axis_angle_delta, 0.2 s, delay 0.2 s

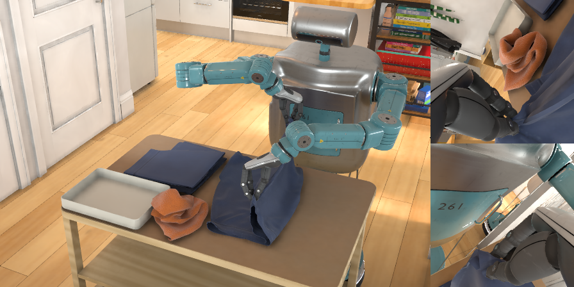R 290 -55 1010, -10 0 -100, -44 90 4, 0, tips 14 36 126, 22 52 126, 3 51 127. L 677 -36 940, 37 0 -93, -20 98 -7, 0, tips 15 -37 126, 23 -51 126, 5 -50 127. Base. Camera 1942 439 1829, -80 -38 -47, -43 91 0

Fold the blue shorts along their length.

right position: -0.2 -2.7 -3.3; rotation: -0.26 -0.77 -0.58 1.3; gripper: 0.0; thumb: 0.2 1.9 -0.6; index: -0.2 -1.0 -0.4; middle: 0.1 -0.9 -0.4
left position: 0.0 -1.7 -2.0; rotation: -0.32 -0.70 0.64 1.6; thumb: 0.1 -2.0 -0.7; index: -0.3 1.2 -0.5; middle: 0.0 0.8 -0.4
base: 0.0 0.0 0.0
